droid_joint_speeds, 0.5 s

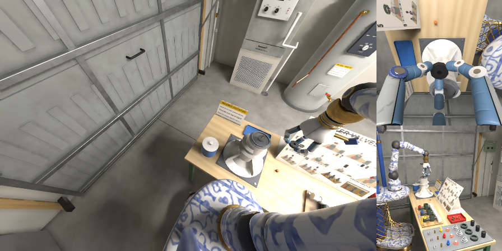R joints 44 6 38 109 -4 66 -153, 434 -53 1015, 0 0 -100, -86 51 -1, 28, tips 0 -22 146, 19 11 146, -19 11 146. Torso joints 470. Base. Camera 0 190 1483, 48 31 -82, 54 -84 0

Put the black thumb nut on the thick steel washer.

[-0.23, -0.14, 0.19, -0.12, 0.10, 0.23, -0.17, 0.91, 0.000, 0.000, 0.000, 0.000, 0.000, 0.000, 0.000, 0.000, 0.000, 0.000, 0.000, 0.000, 0.000]
